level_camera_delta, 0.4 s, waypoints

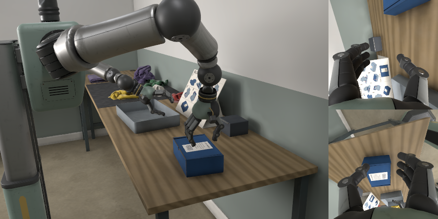R 116 405 989, -8 98 16, -98 -5 -19, 66, tips 0 -43 145, 23 41 147, 0 41 147, -23 40 147. L -10 417 1447, 83 55 -5, -55 84 4, 65, tips 0 42 145, 23 -40 147, 0 -40 146, -23 -41 147. Base. Camera 1425, -1 29 96, 100 5 0

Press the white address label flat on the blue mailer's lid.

done
